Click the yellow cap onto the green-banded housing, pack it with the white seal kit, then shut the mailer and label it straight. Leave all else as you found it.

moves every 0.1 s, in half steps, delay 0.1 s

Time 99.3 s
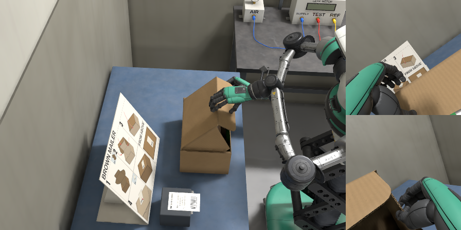C546 R551820586411538473461472588000t514537625i521554625m504548624r488550621l473549609e641807652 L546797541463593504593537492064t515495624i521416626m504415626r487415622l472413610e597785454

L479526502t500501500
L482518501t500498501
Lt501496501
L495506498t501495501
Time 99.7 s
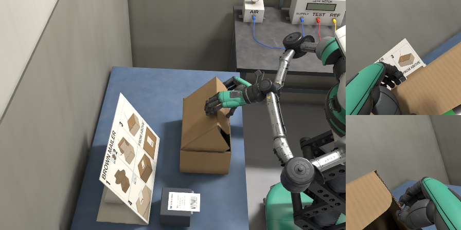C546 R551819586412538473461472588000t515537625i521554625m504548624r488550621l473549609e640807652 L542802541464593504593537492067t514498624i521416626m504415626r487415622l472413610e598787454

Lt501494501
Lt501494500
Lt501493500
Lt501493500
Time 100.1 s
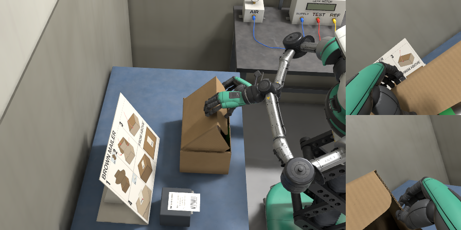C546 R551819586411538473461472588000t515537624i521554625m504548624r488550621l473549609e640807652 L542802541464593504593537492064t514495624i521416626m504415626r487415622l472413610e598787454

Rt496513495i499493497 L496504498t501493500
Rt499503499i500498499m500499500 L496506500499500502500
Rt500499500i500501500m500501500r500501500l500501500 L496508500t501496501m500501500r500503500l501503500
Rt499498500i500501500m500502500r500502500l500502500 L498512499t501492500i500503499m500502499r500506500l501507500
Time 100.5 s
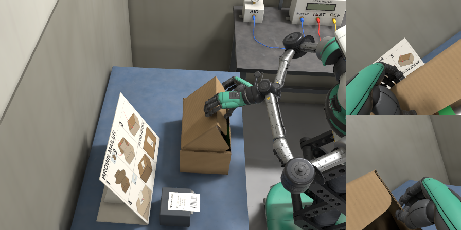C546 R551819586412538473461472588000t516537625i521555625m504548624r488550621l473549609e640807652 L542803541463593504593537492062t515492624i521416626m504415626r487415622l472413610e598787454

R504498500t499500500m500501500r500501500l500501500 L503520497499498506500i500503500
R521494498t499500500m500501500r500501500l500501500 L512530497500498515500i500503500
R536490499t500497500i500503500m500504500r500504500l500504500e512490512 L519538498500500524500m500502500r500501500e512520483
R541486506500496500500i501504500e521480521 L524548496502500529500m500501500e515526481
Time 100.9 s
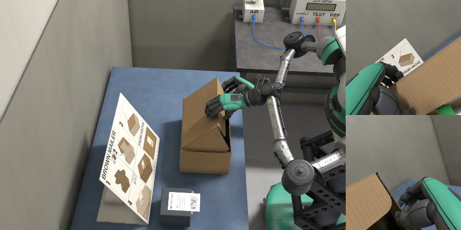C546 R553819586412538472460472587004t515534625i521557625m504550624r488551621l473550609e641807652 L543806541458591503590542492057t515489624i521417625m504417625r487419622l473419610e599789453

R534480522500490500500t500497499e541462536 L524554496502500534500e519534482
R518476552500480500500t500501500i500501500m500506501r500505501l499507500 L521558497503498537500t500497500i500501500e518540489
R505470575499472497500t500507500i499496500m500498501r500498501l500499500 L519556498504498535500t500498500e517538492
R497472573500468491500 L517554497502500529500t500499500i500501500
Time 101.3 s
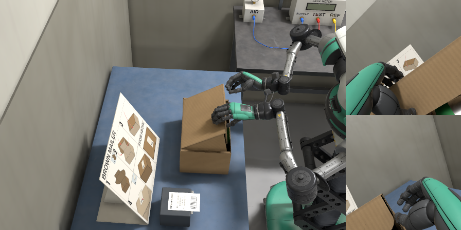C546 R560815591414538466454472584011t515532624i522560625m504555624r488556621l473555609e651798660 L548815540438578505578563493057t515489624i521418625m504417625r487419622l473420610e602796449

R491474562499472484500t500507499i500495500 L512546497501500518500t500501500i500499500m500499500r500499500l500499500
R482478549497476477500t500506500i500495500m500497500r500497500 L508524497500500496500t500501500i500498500m500498500r500498500l500498500
R477482540497478472500t500505500i500495500 L505508498497500472500t500501500i500499500m500499500r500499500l500499500
R474486537498478471500t500502499i500498499 L503502499497500463500t500504500l500499500
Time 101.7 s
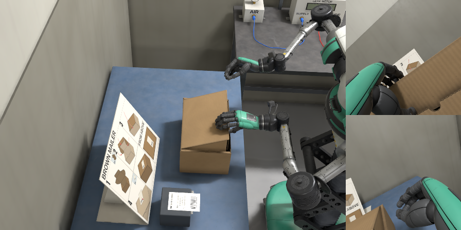C546 R558810603428546449435479573000t515540624i521555626m504551625r488552622l473553609e669779667 L551821540429570506570571494058t515487624i521414625m504415625r487416622l473419610e604801449

R474484537500480471500t501514495i499492497m501496498 L505498498497500463500t500506500i500499500m500499500r500498500l500496500
R475484535500480471500t503527487i499485493m501493496 L507500499497500463500t500511500i500494500m500493500r500490500l500489498e491482505
R479484528498480475500 L512506499497500468500t500511500i500493500m500492500r500489499
R487490514t502516493i498490496m500496498 L512516499497500479500t500505500m500494500r500493499
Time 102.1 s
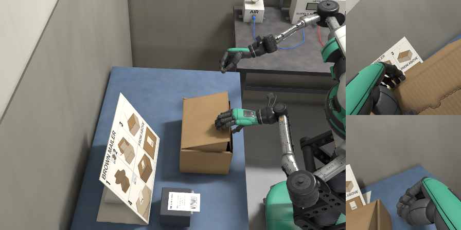C546 R554807611447560439422494562000t515545623i522552625m504550625r488551622l473553609e672775667 L554822540450586505586551492068t515494624i521411625m504411625r487413622l473413609e603798449

R496496505500496496500t501504498i497496498m500498499 L512530499499500488500t500500501i500498500m500497500r500499500l500498499
Rt500497500i497499500m499500500 L510538498t500498500r500502500
L507538499499500497500i500501500m500500501
Ri500498500 L503532499i499502501m500502501l500499500
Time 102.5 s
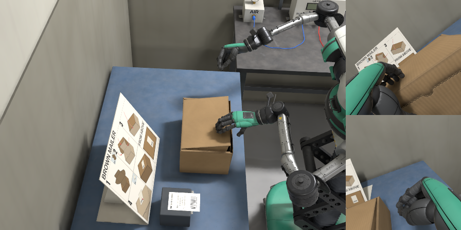C546 R552806613455562436418500558000t514546623i522553625m504550625r488551622l473553609e671775667 L556827540458591504590542492080t515499625i521405625m504404625r487407622l473407607e603799449

L500526500i499503501
Rm501500500 L500522500i500503500m500503500e501502498
L503518499i500503500m500503500
L503510499i500503500m500504500
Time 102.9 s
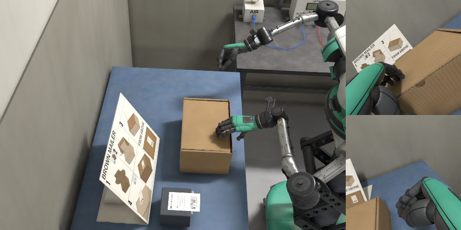C546 R552806613455562436418500558000t514544623i522553626m503550625r488551622l473553609e671775667 L557833540459591503591541491078t515498624i521406626m504405625r487408621l473406607e604801449

Rt500501500
Li500504500m500506501
Lm500507501
Li500505500m500508501
hold
R499502497 Lm500509500
L500508500m500510500
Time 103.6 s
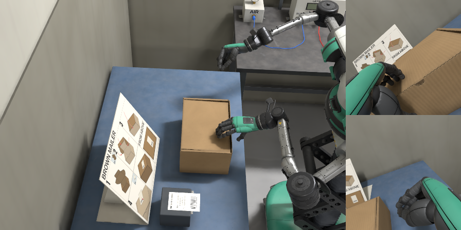C546 R553806613455562436418500558000t514544623i522553626m504550625r488551622l473553609e671775667 L557833540458591503590542492077t515498624i521408625m504404625r487408621l473406607e604801449

hold
Lm499510500
Li500502501m499511500
Lt500498500i500505500m500508500r500502500l500504501
L506492492t500492500i500506500m500509500r500507500l500510502
L513470482t500488500i500511500m500513500r500512500l500510501
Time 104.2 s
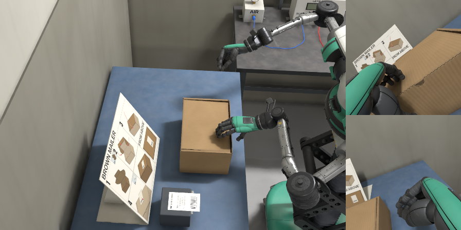C546 R553806612455562436418500558000t514544623i522553626m504550625r488551622l473553609e671775667 L557833540457590503590543491076t515498624i521409625m504405625r487408621l473407608e604801449

L514456469495494491500t500487500i500513500m500512500r500512500l500512501
L513456457489484486500t500489500i500512500m500512500r500512500l500505500
L501462445482480485500t500499500i500501500m500501500r500505500l500503500
L485466436480480486500t500489498i500505499m500503499r500504500l500503500e496468489
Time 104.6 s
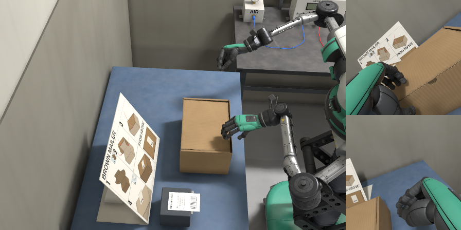C546 R552806612455562436418500558000t514544623i522553626m504550625r488551622l473553609e671775667 L560826533463593498593537495047t515484624i521423625m504420625r487422621l473421609e604798446

L467470428484484497500t500499500i500503500m500503500r500502500e509468471
L452476423491492509500t500497500l500503500e527474451
L444486421499502522500m500504501e547482431
L442492421505508528500t500491499i500504500m500501500r500501500
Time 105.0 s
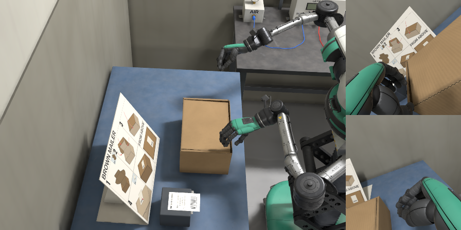C546 R552806612455562436418500558000t514544623i522553626m504550625r488551622l473553609e671775667 L552820516464592484593536501038t515480624i521427625m504425625r487426621l473424609e610791436

L447500419509512533500t500501500i501500500
L455506416511514534500t500501501i500499500m500501500
L470514412512514532500t500504501
L482518404512512527500
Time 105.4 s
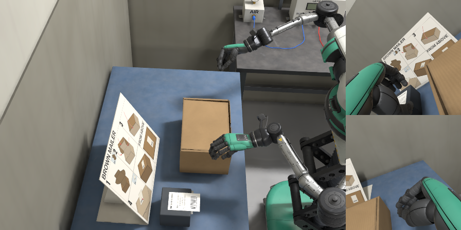C546 R552806612455562436418500558000t514544623i522553626m504550625r488551622l473553609e671776667 L541820501446584492584554497036t515478624i521428625m504426625r487427621l473425609e623789424

L486520401509508524500m500501500
L481518403506504520500
L470514407504502520500
L460508409504502520500
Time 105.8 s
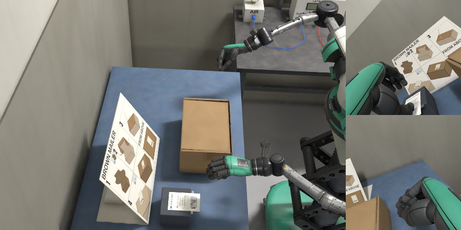C546 R553806612455562436418500558000t514544623i522553626m504550625r488551622l473553609e671776667 L536823479430572502572570496037t515479625i521427625m504427625r487427621l473425609e643784414

L467504437502500514500
L486500472
hold
L500498500500500500500
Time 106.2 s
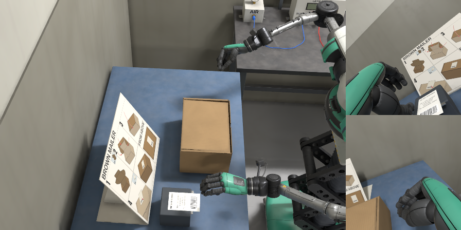C546 R552806612455562436418500558000t514544623i522553626m504550625r488551622l473553609e671776667 L530824468425566503566575497037t515479625i521427625m504427625r487427621l473425609e645783413

hold
hold
L498536499501500516500t500499500i500501500m500501500r500501500l500501500
L498574499502502529500e471540515
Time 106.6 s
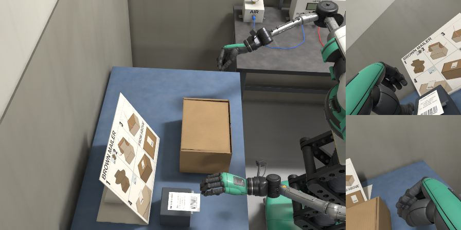C546 R552806612455562436418500558000t514544623i522553626m504550625r488551622l473553609e671776667 L530824468424565503565576497037t515479625i521427625m504427625r487427621l473425609e645783413

L499592502501504536500e461554524
L497584503502506534500l500501500
L489566506502504525500
L476540504500502513500
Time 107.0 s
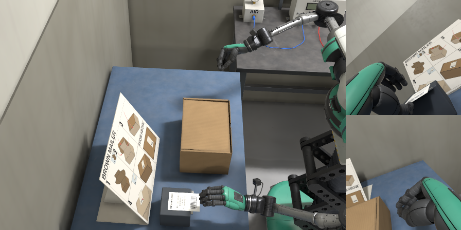C546 R552806612455562436418500558000t514544623i522553626m504550625r488551622l473553609e671775667 L528842468410543507543590497035t515478625i521428625m504428625r487428621l472426609e636796419

L465518504
L463508503
L475500502
L491500500500500500500
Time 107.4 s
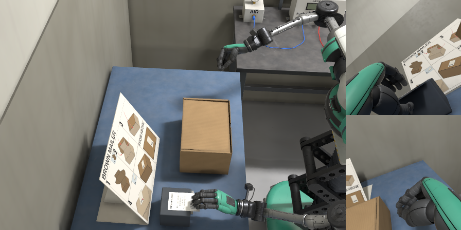C546 R552806612455562436418500558000t514544623i522553626m504550625r488551622l473553609e671775667 L521845469409541507541591497035t515478625i521428625m504428625r487428621l472426609e632800423

hold
Lt500497500i500502500m500503500r500502500l500503500
Ri499498499 Lt500495500i500504500m500505500r500505500l500505500
Lt500495500i500504500m500505500l500505500
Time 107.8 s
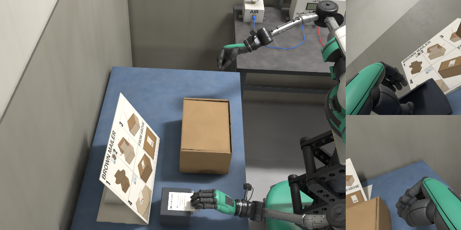C546 R552806612455562436418500558000t514544623i522553626m504550625r488551622l473553609e671775667 L521845469409541507541591497030t515476625i521430625m504431625r487430621l472429609e632801423

Lt500495500i500504500m500505500r500505500l500505500
Lt500495500i500504500m500505500r500505500l500505500
Lt500495500i500504500m500505500r500505500l500505500
L500498500t500496500i500504500m500505500r500505500l500505500
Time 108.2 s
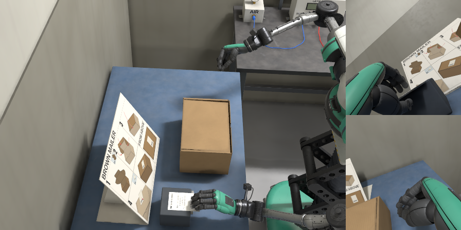C546 R552806612455562436418500558000t514544623i521553626m504550625r488551622l473553609e671775667 L521845469409541507541591497018t515470625i521435625m504437625r487436621l472435609e632801423

Lt500495500i500505500m500505500r500505500l500505500
Lt499495500i500505500m500505500r500505500l500505500
Ri500499499 Lt499495500i500505500m500505500r500505500l500505500
Lt500495500i500505500m500505500r500505500l500505500
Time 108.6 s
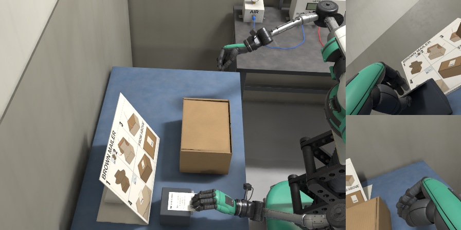C546 R552806612455562436418500558000t514544623i522553626m504550625r488551622l473553609e671775667 L521845469409541507541591497007t515464625i521441625m504443626r487443622l472441609e632800423

Rt500500499 Lt500495500i500505500m500506500r500505500l500505500
Lt500495500i500505500m500501500r500505500l501504500
Ri500498500 Lt500499500i500505500m500500499
Lt501494498i500502499m500504498r500505500l500504500
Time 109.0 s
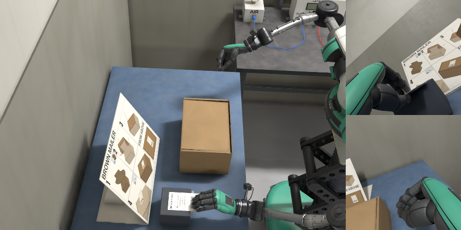C546 R553806612455562436418500558000t514544622i522553625m504550625r488551622l473553609e671775667 L521845469409541507540591497001t515461625i521445626m504445627r487447622l472446609e632800423

Rt500501500 Lt501488495i500505497m500507497r501502499
Lt502481493i500508496m501507497r501503499
Lt502482493r501504498
Li499508497m501507497
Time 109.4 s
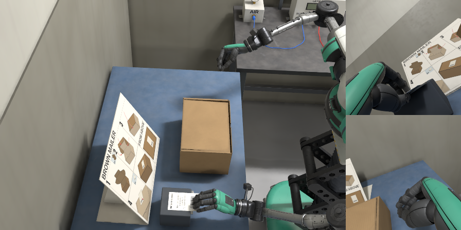C546 R552806612455562436418500558000t514543623i522553626m504550625r488551622l473553609e671775667 L521844469409540507540591497000t515459624i521446625m504446626r487448622l472450609e632800423

Lt501484494
hold
hold
L509486500
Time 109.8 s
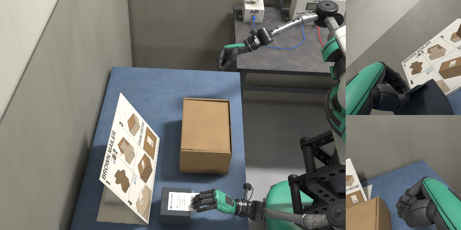C546 R552806612455562436418500558000t514544623i522553626m504550625r488551622l473553609e671775667 L521844469409540507540592496000t515458624i521446625m504446626r487448622l472450609e632800423

L514464502
Ri499498499 L516440514500500500500
L511420525499500502500
L506414536499500502500
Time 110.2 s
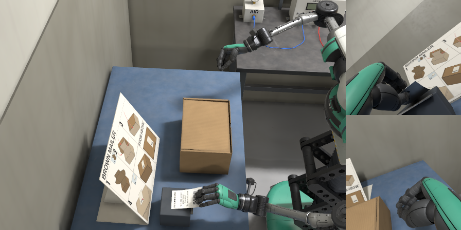C546 R552806612455562436418500558000t514543623i522553626m504550625r488551622l473553609e671775667 L523836471409541507540591496000t515457624i521446625m504447626r488452621l472450609e634797420

L505414542499500502500
L513426552498502504500
L523438565e491490500
L532452579497500503500e481498507
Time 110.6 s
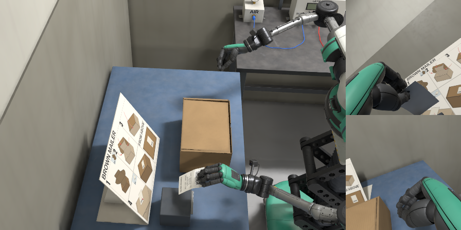C546 R552806612455562436418500558000t514543623i521553625m504550625r488551622l473553609e671775667 L526819481408539507539592495000t515457624i521446625m504447626r488452621l472450609e635793418

R496500494 L539464588
R476502465503492499500 L541472593
R455504431508484497500 L542480596499502502500
R441506413511482496500 L535484597
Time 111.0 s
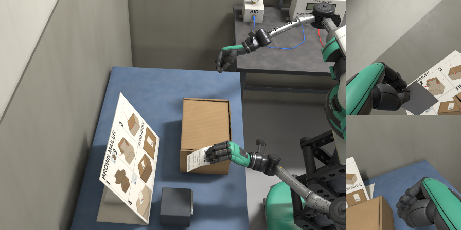C546 R549807607458563435416500554000t514543623i521553625m504550625r488551622l473553609e667777667 L534811500408539506538592494000t515457624i521446625m504447626r488452621l472450609e630795421

R440506411511482496500 L529490599499500502500e446536550
R441506412511482496500e398536462 L523496603
R443506412511482496500e402526455 L517498607
R443504412511482496500e405520448 L513504607
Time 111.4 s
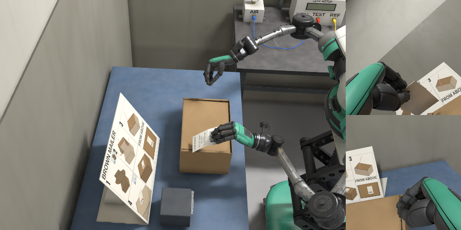C546 R537809588469570435409499542000t514543623i521553625m504550625r488551622l473553609e645788661 L540809521407538506537593493000t515457624i521446625m504447626r488452621l472450609e620803432

R443506412509484495500e408516441 L510506608
R441506412508484497500e414508434 L510508608
R441506412510482498500 L510510603
R443504412510482498500 L512518576
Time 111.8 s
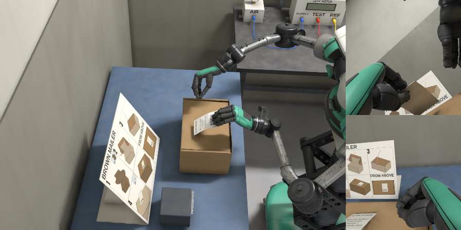C546 R525810569480575437405500530000t514543623i521553625m504550625r488551622l473553609e626791648 L542811544407537506537593493000t515457624i521446625m504447626r488452621l472450609e609811451

R447504419510484498500 L510530544
R467502447 L510538518t501486494i500509496
R487500481502498501500 L511540505500502500500
R499500502 L513538500
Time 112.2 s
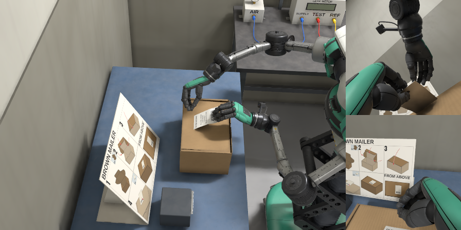C546 R517811555488579440402500520000t514543623i521553625m504550625r488551622l473553609e612791633 L544817553407537506537593493000t515457624i521446625m504447626r488452621l472450609e607817462

L513532500e504508500
R501500503 L507520499
hold
hold
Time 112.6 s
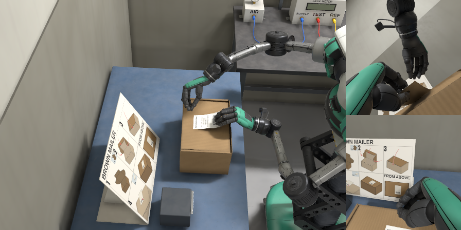C546 R517811556487579439402500520000t514543623i521553625m504550625r488551622l473553609e612791633 L546823553407537506537593493000t515457624i521446625m504447626r488452621l472450609e609819462

hold
hold
Ri500499500
hold
L503498499
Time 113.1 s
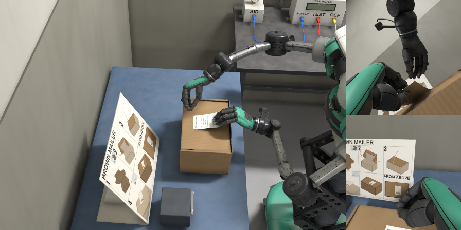C546 R517811556487578439402500521000t514543623i521553626m504550625r488551622l473553609e612791633 L546823553407537506537593493000t515457624i521446625m504447626r488452621l472450609e609819462

Ri500498499
R502498501
hold
hold
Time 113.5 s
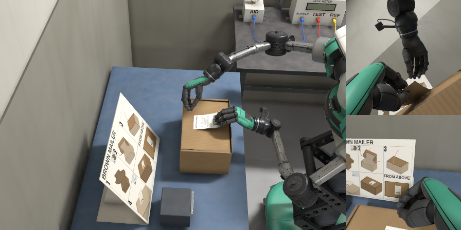C546 R517811556487578439402500521000t514543623i522553625m504550625r488551622l473553609e612791633 L547823553407537506537593493000t515457624i521446625m504447626r488452621l472450609e609819462

R515514482501498498500 L493500506503498499500
R526530468 L487500509507498499500
R526536468500498500500e503512499 L484500510507498499500t502487495m500505498
R517534477500498500500 L487500509507498499500
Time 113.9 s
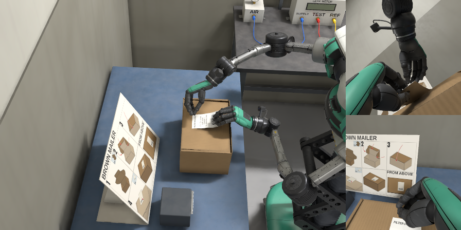C546 R520815551488579439402500520000t514543623i522553625m504550625r488551622l473553609e613792633 L545823554408538507537593496000t515457624i521446625m504447626r488452621l472450609e608819463

R507534485 L493498506504498500500
R502532490
R500518496 L500498500
R501506498
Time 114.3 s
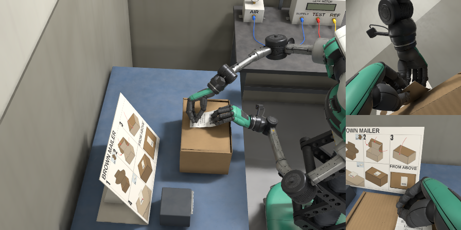C546 R522822549489579440402500519000t514543623i522553625m504550625r488551622l473553609e613795632 L543823555408538506538593499000t516457624i521446625m504447626r488452621l472450609e608820465

hold
hold
R500502500
R500506500
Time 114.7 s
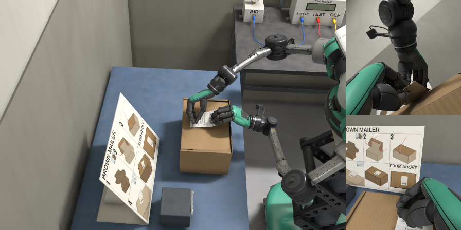C546 R522822548489579440402500519000t514543623i522553625m504550625r488551622l473553609e613795632 L543823555408538507538593498000t516457624i521446625m504447626r488452621l472450609e608820465

R500510500
R500510500
R502512501
R502512501
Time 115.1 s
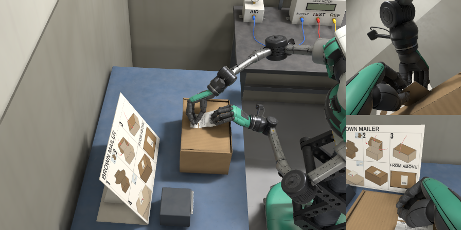C546 R521824548488579439402500519000t514543623i522553625m504550625r488550621l473553609e613796632 L543823555408538507538593498000t516457624i521446625m504447626r488452621l472450609e608820465

R502514501i499498499
Lt501487495m501506497
hold
hold
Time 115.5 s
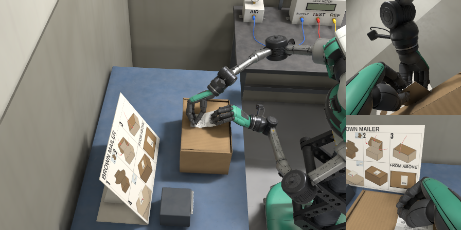C546 R521824548488579440402499519000t514543623i521553625m504550625r488549620l474552608e613796632 L543823555408538507538593498000t516457624i521446625m504447626r488452621l472450609e608820465

Lt501493498i499505499m500503499
Lt499500500i499500500m499500500
Lt500501500i500499500m499499500r500499500l500499500
Lt500501500i501498500m500498500r500498500l500498500
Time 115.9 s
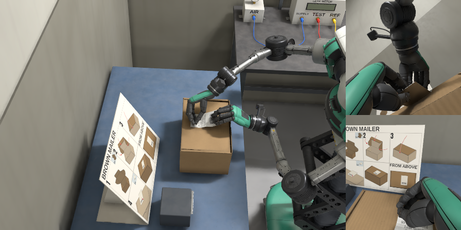C546 R521824548488579440402499519000t514543623i521553625m504550625r488549620l474552608e613796632 L543823555408538507538593498000t515458624i521446625m504446626r488452621l472450609e608820465

Lt500502500i501498500m500497500r500497500l500497500
Lt500503500i500497500m500497500r500496500l500496500
Lt500509500i500494500m500493500r500492500l500489500
Lt500510500m500494499r500491501
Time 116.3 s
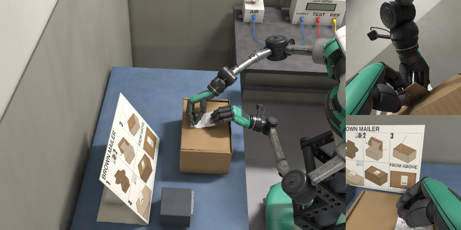C546 R521824548488579440402499519000t514543623i521553625m504550625r488549620l474552608e613796632 L543823555408538507538593498005t516462624i522442625m504442626r488447620l472444609e608820465

R502514501 Lt499510500i500497500m500496499r500491501
Lt499507500l500497500
Ri500498500 L500500500
L502500501
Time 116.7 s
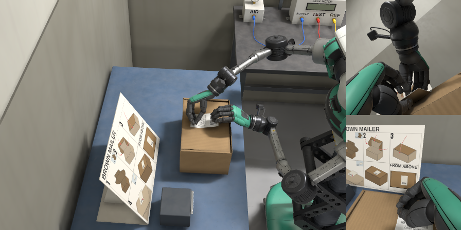C546 R521824548488579440402499519000t514543623i521553625m504550625r488549620l474552608e613796632 L543823555408538507538593498018t516472624i522439625m504438625r488438621l472437609e608820465

L504500500t499500500
L504500500t499498500
Rl499500501 L504500500t499497500
L506500501t500496500
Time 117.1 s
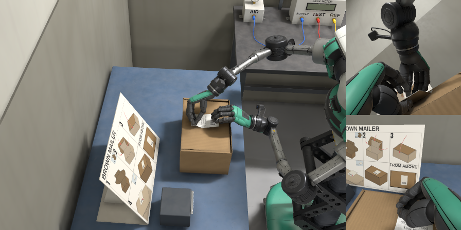C546 R521824549488579440402499519000t514543623i521553626m504550625r488548620l474552609e613796632 L544823555408538507538593499018t515472624i522439625m504438625r488438621l472436609e608820465

L506500501
R500514500 L506498501t500497499
L504498500t500497499
hold
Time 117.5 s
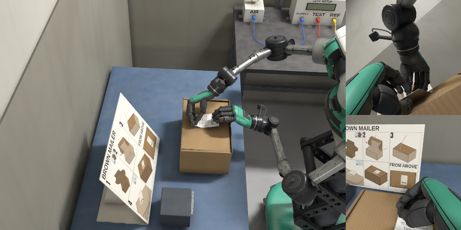C546 R521824549488579440402500519000t514543623i521553626m504550625r488547619l475551609e613796632 L545823555408538506538593498016t515470624i522439625m504438625r488438621l472436609e609820465

Lt500497500
hold
hold
L503500499t500498500
